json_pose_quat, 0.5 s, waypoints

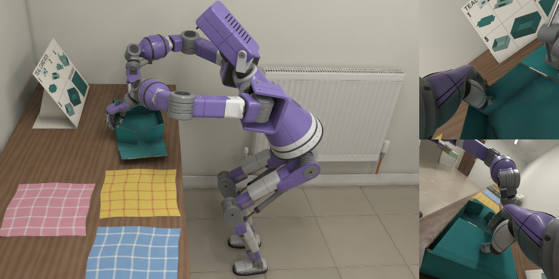R 572 -136 113, -1 28 -96, -4 96 28, 35, tips 16 22 124, 21 72 126, 4 72 125, -12 71 122. L 661 6 59, 10 0 -100, -100 0 -10, 0, tips 16 -40 124, 21 -52 126, 5 -51 123, -12 -49 121. Base. Camera 471 1662 1051, -11 -84 -54, -99 9 6
{"right": {"position": [0.572, -0.136, 0.113], "rotation": [0.002, 0.021, -0.990, -0.140], "gripper": 0.035, "thumb": [0.016, 0.022, 0.124], "index": [0.021, 0.072, 0.126], "middle": [0.004, 0.072, 0.125], "ring": [-0.012, 0.071, 0.122]}, "left": {"position": [0.661, 0.006, 0.059], "rotation": [0.035, -0.707, 0.706, -0.034], "gripper": 0.000, "thumb": [0.016, -0.040, 0.124], "index": [0.021, -0.052, 0.126], "middle": [0.005, -0.051, 0.123], "ring": [-0.012, -0.049, 0.121]}, "base": [0.000, 0.000, 0.000]}

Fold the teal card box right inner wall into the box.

{"right": {"position": [0.574, -0.147, 0.109], "rotation": [0.001, 0.030, -0.999, -0.039], "gripper": 0.095, "thumb": [0.018, -0.017, 0.120], "index": [0.021, 0.092, 0.125], "middle": [0.004, 0.093, 0.125], "ring": [-0.012, 0.094, 0.122]}, "left": {"position": [0.659, 0.005, 0.052], "rotation": [0.032, -0.707, 0.706, -0.030], "thumb": [0.017, -0.067, 0.110], "index": [0.019, -0.032, 0.116], "middle": [0.005, -0.045, 0.120], "ring": [-0.011, -0.044, 0.120]}}
